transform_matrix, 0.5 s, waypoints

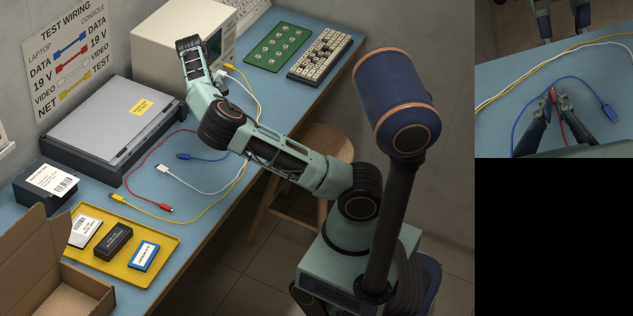R 490 -149 25, -36 -1 -93, -1 100 0, 12. Base. Camera -295 1242 1412, 34 -65 -68, -87 -49 4
matrix: -0.932 -0.007 -0.362 0.490 -0.005 1.000 -0.006 -0.149 0.362 -0.004 -0.932 0.025; gripper: 0.012
base: 0.000 0.000 0.000

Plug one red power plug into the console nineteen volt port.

matrix: -0.907 -0.239 -0.347 0.525 -0.223 0.971 -0.087 -0.156 0.358 -0.001 -0.934 0.049; gripper: 0.000
